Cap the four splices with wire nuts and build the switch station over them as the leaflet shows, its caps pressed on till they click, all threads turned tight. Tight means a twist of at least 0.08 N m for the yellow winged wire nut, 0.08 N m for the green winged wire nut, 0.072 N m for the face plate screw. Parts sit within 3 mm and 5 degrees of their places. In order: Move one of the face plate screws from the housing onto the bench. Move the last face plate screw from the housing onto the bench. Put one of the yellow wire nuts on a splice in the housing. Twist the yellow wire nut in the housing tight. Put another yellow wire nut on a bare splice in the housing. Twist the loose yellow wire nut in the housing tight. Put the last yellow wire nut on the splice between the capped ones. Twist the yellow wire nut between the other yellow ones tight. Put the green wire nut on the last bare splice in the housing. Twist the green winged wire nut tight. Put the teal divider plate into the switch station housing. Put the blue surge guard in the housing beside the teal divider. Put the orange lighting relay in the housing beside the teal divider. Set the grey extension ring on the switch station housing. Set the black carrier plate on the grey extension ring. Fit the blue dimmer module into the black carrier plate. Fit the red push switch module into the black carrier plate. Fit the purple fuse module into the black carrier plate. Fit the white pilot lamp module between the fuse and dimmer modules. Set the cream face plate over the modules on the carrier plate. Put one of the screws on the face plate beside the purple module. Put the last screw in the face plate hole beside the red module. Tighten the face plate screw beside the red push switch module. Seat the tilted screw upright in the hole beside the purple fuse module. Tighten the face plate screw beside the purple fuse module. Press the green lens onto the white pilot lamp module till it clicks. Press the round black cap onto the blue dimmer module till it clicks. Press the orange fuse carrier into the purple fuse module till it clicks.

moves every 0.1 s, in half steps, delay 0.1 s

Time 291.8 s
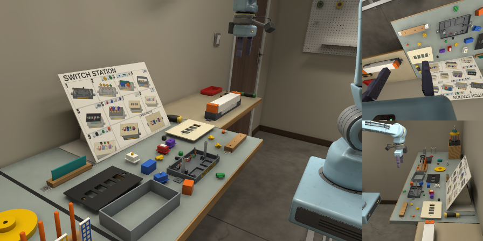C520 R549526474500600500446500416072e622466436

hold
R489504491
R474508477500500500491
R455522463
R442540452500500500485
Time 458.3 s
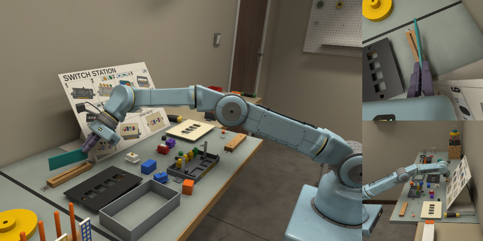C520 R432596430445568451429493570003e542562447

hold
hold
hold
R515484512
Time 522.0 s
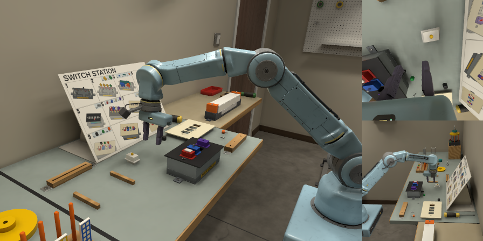C520 R472595447492599487418501557042e557534441

R432542495496502504500
R460532496
R484514498
hold
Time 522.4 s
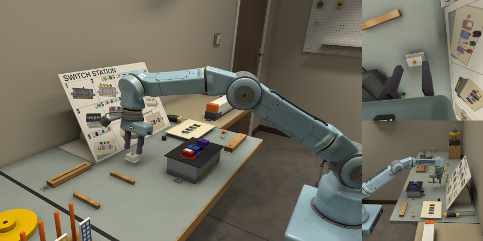C520 R462601446490598485418501558042e548547442

hold
hold
hold
R498512500
R498524498
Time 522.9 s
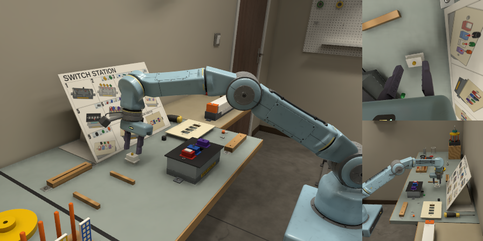C520 R462602446490598485418500558042e548547442

R498530498502502500500
R500526498
R500516498
R500506500
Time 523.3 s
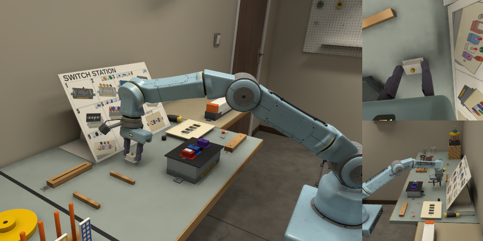C520 R462607445490599486419500558042e548547442

hold
R500500500500500500460
R500500500500500500460
R500500500500500500460
hold
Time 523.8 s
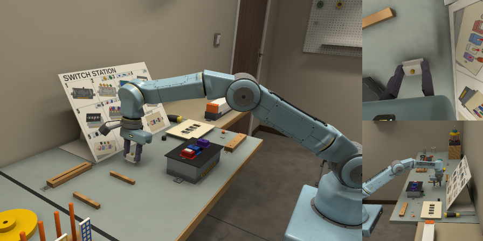C520 R462607445490598486419500558033e548547442

hold
hold
R500498500
R500490500
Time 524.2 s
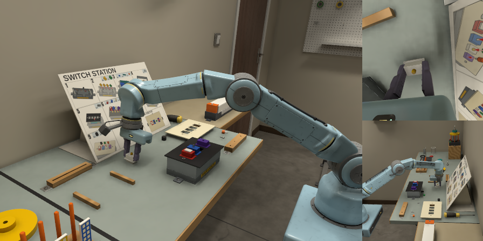C520 R462607445490598486419500558033e548547442

R502478500
R502460500
R504442500
R510422499
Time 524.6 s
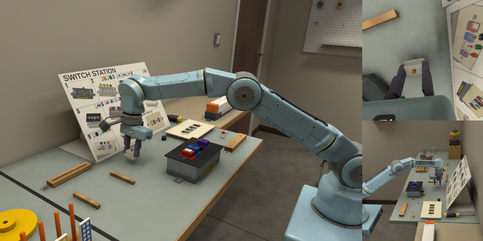C520 R462601445490598486419500558033e549546441

R520410498
R534404497
R546410499500498500500
R560418498
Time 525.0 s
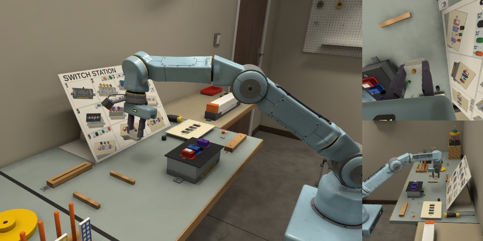C520 R468582445490598486419500558033e556535440

R570432499498496500500
R583446498
R591464497500496498500
R599482496500496498500
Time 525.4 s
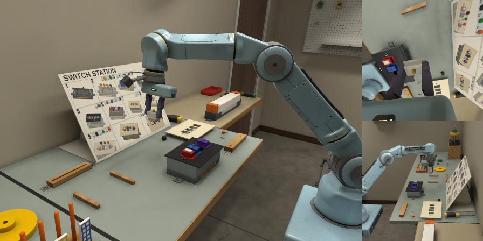C520 R484568445490598485417500556033e573517439

R599502498500496498500
R595528499500496498500
R587548497
R569568497500498500500
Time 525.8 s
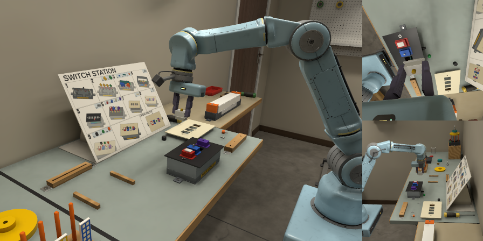C520 R505571444490598485415500553033e591506437

R550582499
R530578499498498498500
R514560499
R504534498
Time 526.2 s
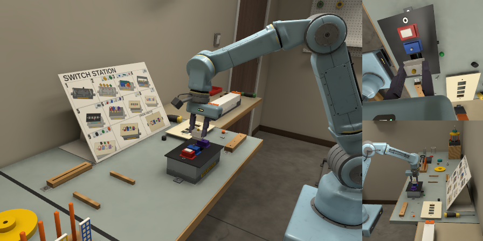C520 R514587444491598485415500552033e593505437

hold
R500500500
hold
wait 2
R498508500502500502500
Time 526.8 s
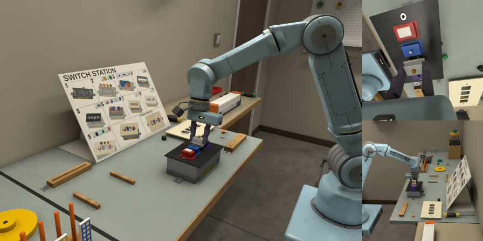C520 R515589444491598485415501552033e593505437

R498514500
R500514500
R500510502
R500514500
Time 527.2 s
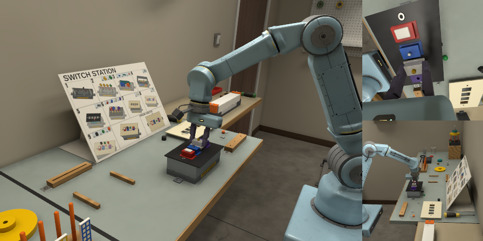C520 R515592444490598485415499552033e592505437

R500518500
hold
hold
R500502500
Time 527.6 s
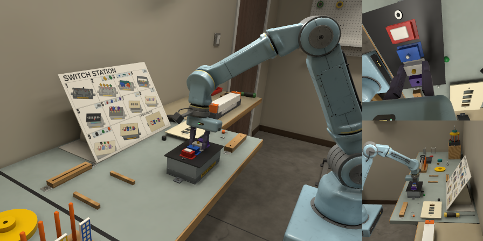C520 R515594444490598485415500552033e591506437

hold
hold
R500502500500500500510
R500502500500500500507
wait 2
R500492500
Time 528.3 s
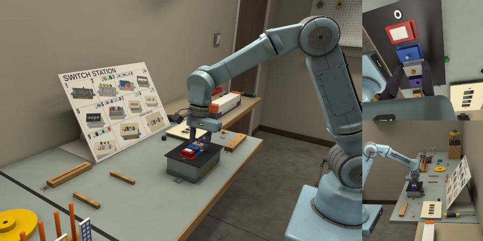C520 R515595444491598485415500552040e591506437

R500482502
R500472502
R500466502
R502470516500506500500
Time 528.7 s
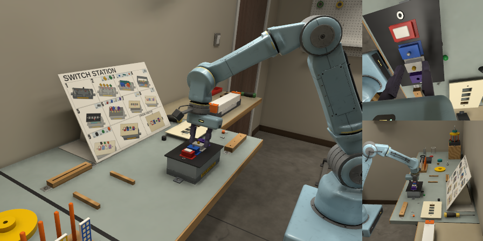C520 R515590444490598485415499552040e593505437

R506480539498514498500
R512490565496526498504
R515500588494540495500
R518506598493548493500
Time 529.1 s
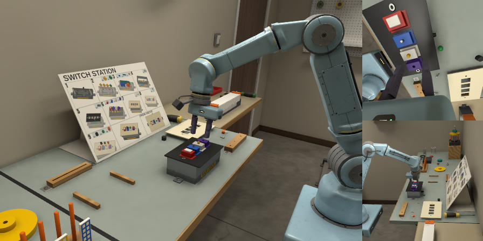C520 R516586454490598485423502564044e594505441

R518510604493552493500
R520510602493554493500
R520512604493556491500
R520514602491554491500e481518546
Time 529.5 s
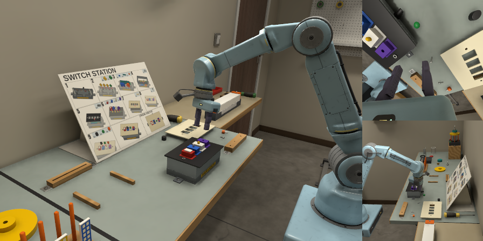C520 R520588477489598484455510589044e591507448

R518516604491554493500
R520518606493556493500
R518520600493554491500
R518520602491554491500
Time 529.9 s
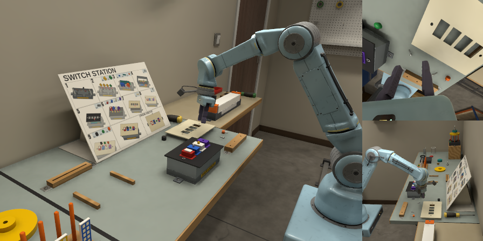C520 R524592500488598482495518598044e586513458

R518522602491554491500
R520528602493552491500
R518532598493548491500
R516534584493538493500
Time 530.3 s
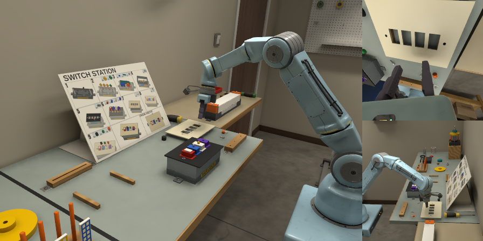C520 R528597522487597480535523591044e580522471

R512538565496526496500
R506530537498514498500
R502514516
hold
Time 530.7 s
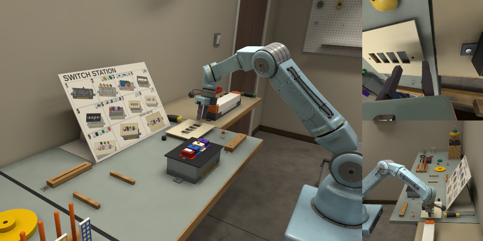C520 R530604534487597479551525582044e577529478

hold
hold
hold
R496512498
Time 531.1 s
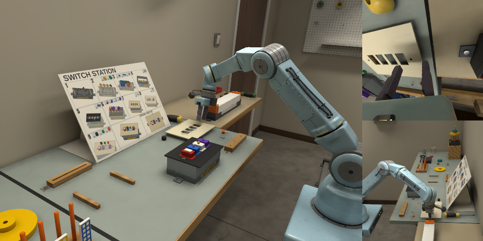C520 R531604534487597479551525583044e577529478

R494526497
R492532495
R492528495
R494518497
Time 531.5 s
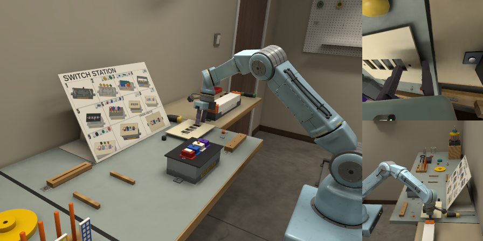C520 R529610533487597479551525583044e575531478

R498506500
R500502500502500500460
R500502500500500500460
R500502500500500500460
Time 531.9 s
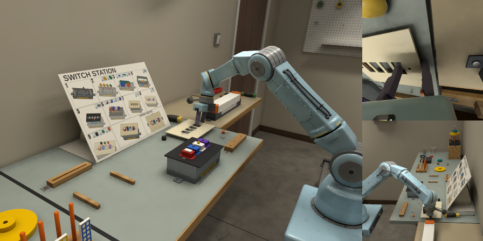C520 R529610533487597480551524583037e575531478

R500502502500500500463
hold
hold
R500500502
R502492502
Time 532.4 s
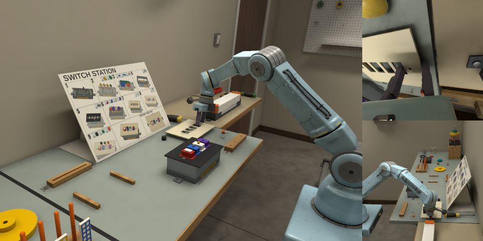C520 R529610533487597479551524583037e575531478

R502480500
R501458494
R500442482
R500432458500500500500
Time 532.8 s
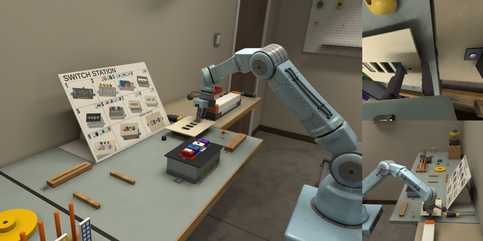C520 R529603532487597480551524583036e577528476

R501428434502500498500
R497436413
R498450403502500498500
R500464400502500498500
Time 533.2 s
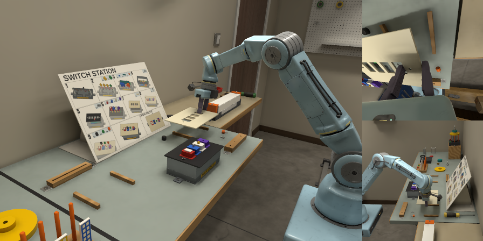C520 R529589514488598482551522583036e582516461

R500470396502500498500
R498478393502500496500
R498482393502500496500
R498488393502500498500
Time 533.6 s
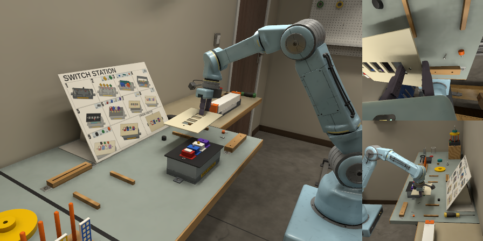C520 R529584491490598485551518584036e590507446

R499492391502500498500
R498498395502500498500
R498502395502500498500
R499508411502500498500
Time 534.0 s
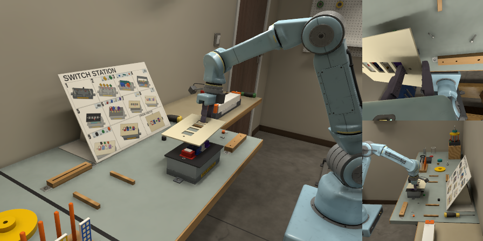C520 R528584468492599488552515584036e598502435

R498514436
R499512468
R501504488
hold
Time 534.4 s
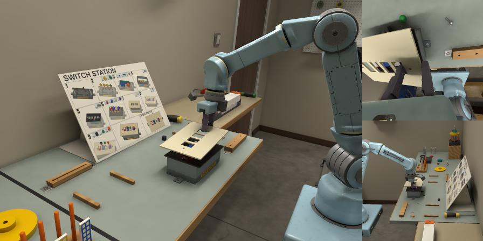C520 R528586459492599488552514584036e599502432

R500498500
hold
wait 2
R500508500
R500514498
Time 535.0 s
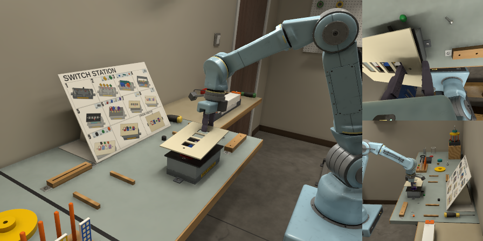C520 R528586459492599488552514584036e599502432

R500518498
R500516498e495502508
R498512502
hold
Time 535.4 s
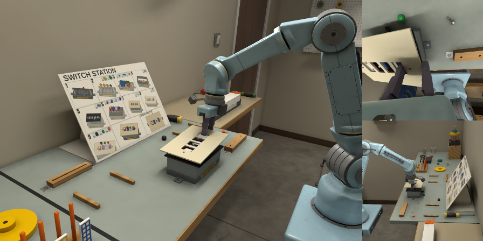C520 R528590459492599488552514584036e598502433

R498502500
R500502498
R504504500
R506504503
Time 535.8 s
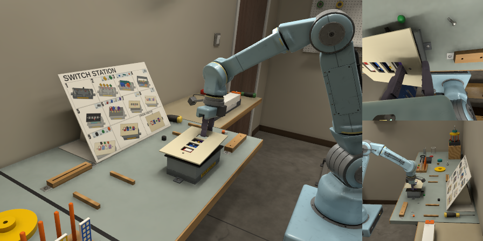C520 R528590459492599487552515584036e598502433

R502504504
R497504506
R498504504
R498506500504500498500
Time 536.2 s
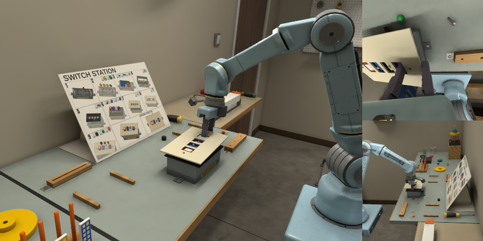C520 R528590460491599486551516584036e597502433

R500506498
R502506496
R504506500
R504506502
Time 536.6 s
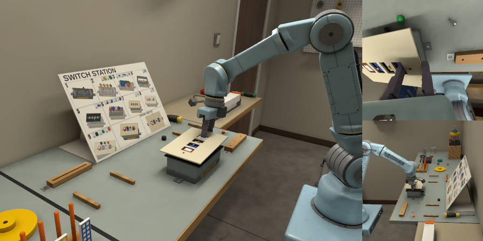C520 R529591459491599486552516584037e598502433

R498504502
R496500502
R496500498
R498502496
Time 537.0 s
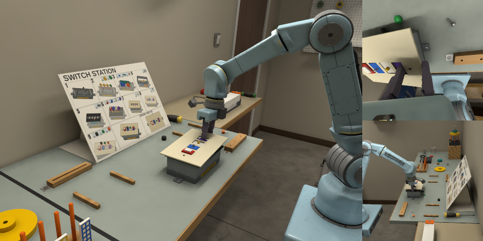C520 R528592460492599488551514585037e597503433

R500502496
R504502498
R502502500
R500502502
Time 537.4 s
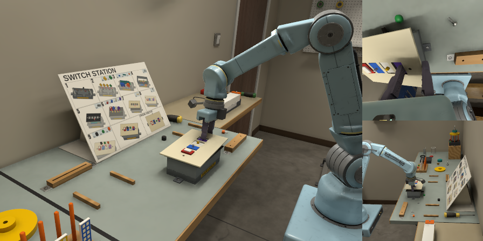C520 R529592459492599488552514584037e597503433

R498502502
hold
hold
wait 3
R498502500500500500510
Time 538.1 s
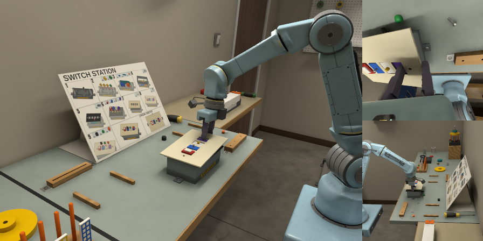C520 R529592459492599488551514585037e597503433

R498502500500500500507
hold
hold
R500500498498500500500
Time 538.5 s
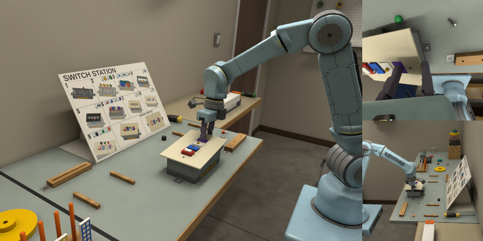C520 R528593459492599488551515585044e597503433

R498500496487500507500
R498500496474500516500
R498500498470500519500
R498500498470500519506
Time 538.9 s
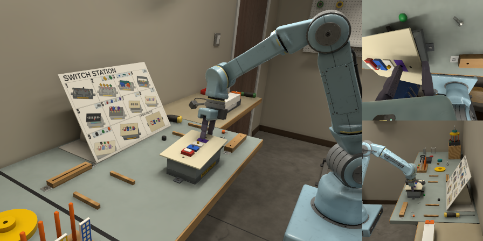C520 R528593459483595473549532581044e598503437

R498500498472500517500
R498500498479500514500
R498500498489500507500
hold
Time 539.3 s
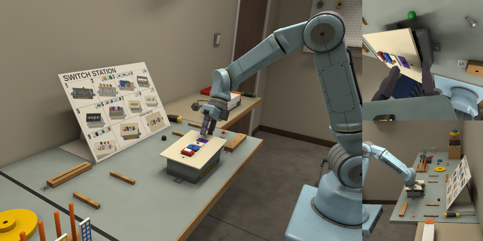C520 R528593459474587459545548575050e598503441

hold
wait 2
R500504498496500502500
R500508498494500503500
R500512500
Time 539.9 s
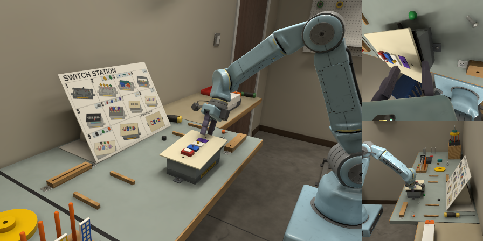C520 R528593459474586457545550574050e597503442

R502514500
R502514502
R502514502
R502510504
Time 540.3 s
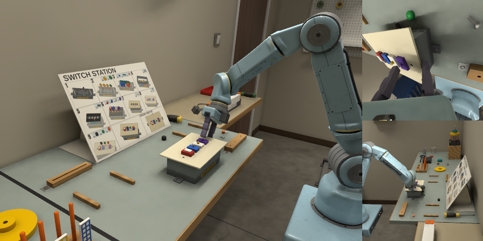C520 R528596459473586456545551573050e596504443

R503506506
R505504511
R507502511
R505500507
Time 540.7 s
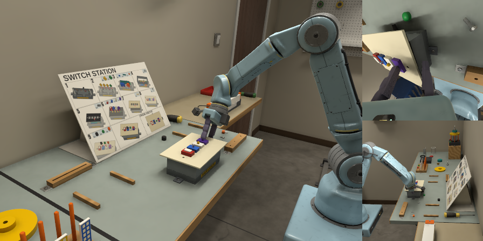C520 R529597461473586456545551573050e595504444

hold
hold
R502492504
R503482506502500498500
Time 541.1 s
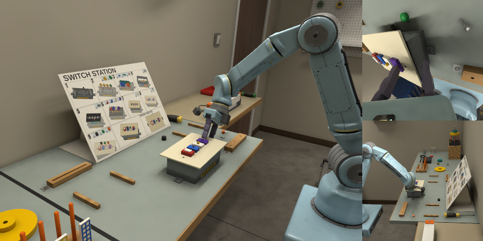C520 R530597461473586456545551573050e596504444

R505474507506500497500
R504468504506500497500
R500456502504500496500
R496444496504498498500
